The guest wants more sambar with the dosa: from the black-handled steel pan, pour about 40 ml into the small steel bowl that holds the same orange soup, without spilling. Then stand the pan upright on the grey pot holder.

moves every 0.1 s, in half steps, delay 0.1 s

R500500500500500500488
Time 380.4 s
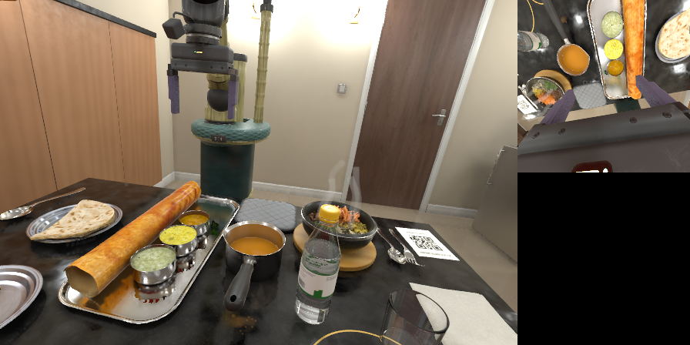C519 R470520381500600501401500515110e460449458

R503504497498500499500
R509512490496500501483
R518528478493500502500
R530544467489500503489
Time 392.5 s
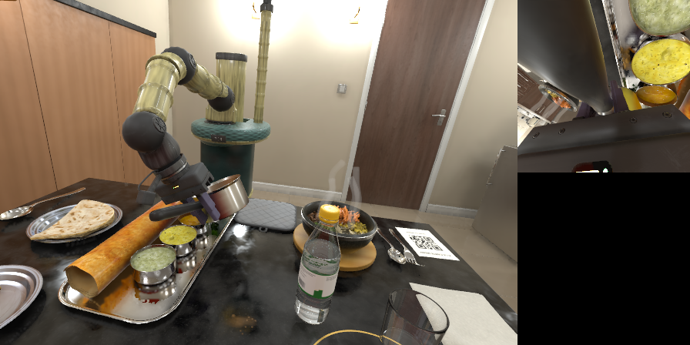C519 R477577375552584516416548526025e441493436

R499496504503498497500
hold
hold
hold
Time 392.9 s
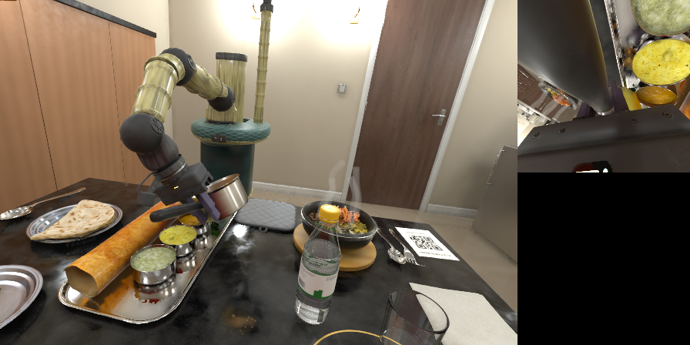C519 R477577375554583517416549525025e440493436

R499494502
hold
R499492504e495498503
R501492504502500501500e495496503
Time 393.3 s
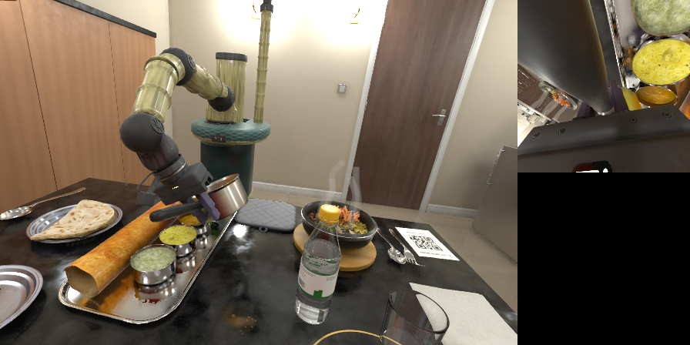C519 R477577375553583517416549525025e440493436

R499494504e499498504
hold
hold
hold
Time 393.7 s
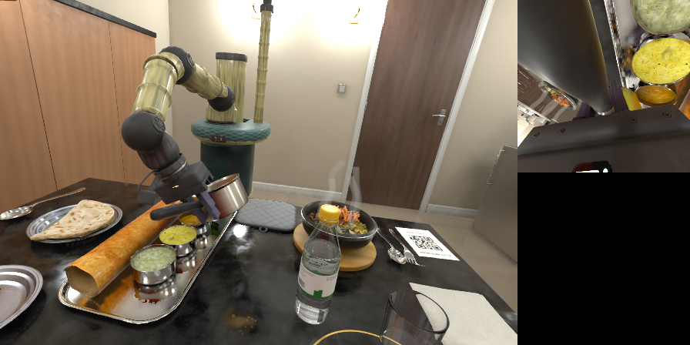C519 R477576375553583516416548525025e439493436

hold
hold
hold
hold
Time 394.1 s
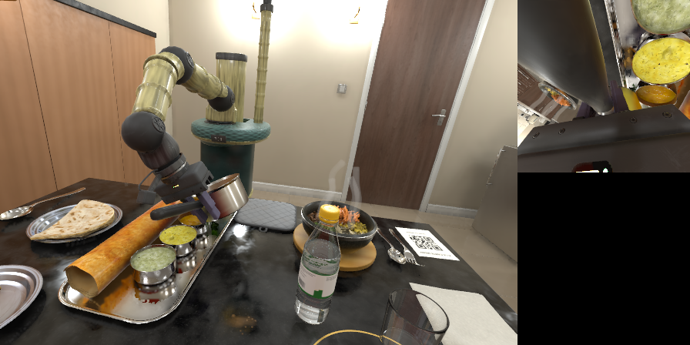C519 R477576375553583516416549525025e439493436

hold
hold
hold
hold
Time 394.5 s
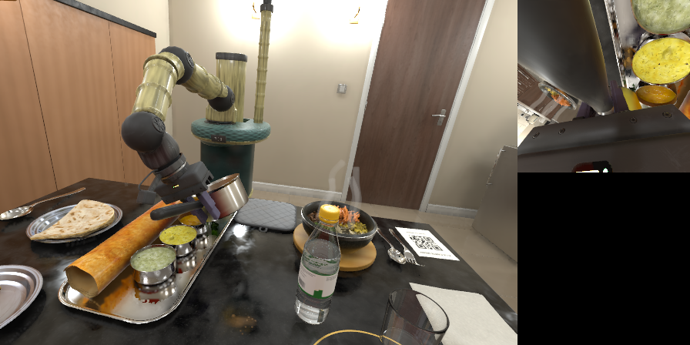C519 R477576375553583516416549525025e439493436

hold
hold
hold
hold
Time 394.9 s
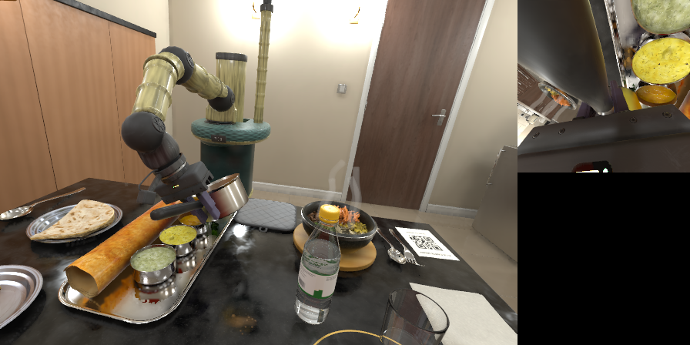C519 R477576375553583517416549525025e439493436

hold
R499494502503500497500
R499492502502500494500
R499492504501500490500
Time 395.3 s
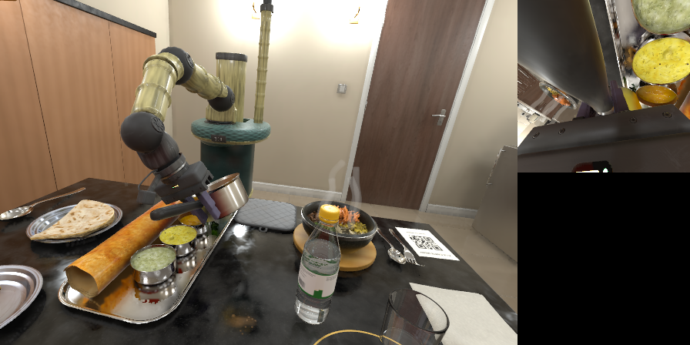C519 R477576375554583517417549525025e439493436

R499490504499500487500
R499492504499500489500
R501492504501500490500
R499492504502500492500
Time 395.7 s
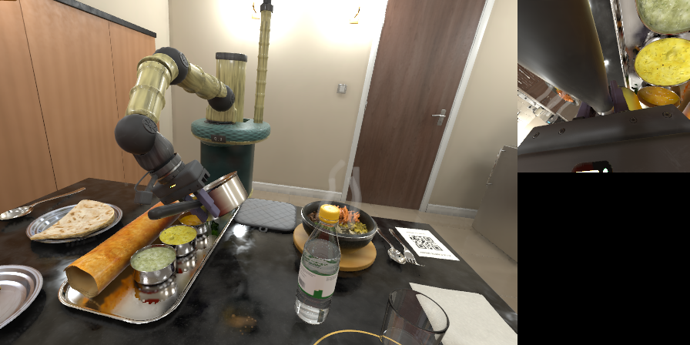C519 R477575376560578515421556524025e435493437

R497494503502500494500
R499494504
R501494504501500496500
R499492502502498494500
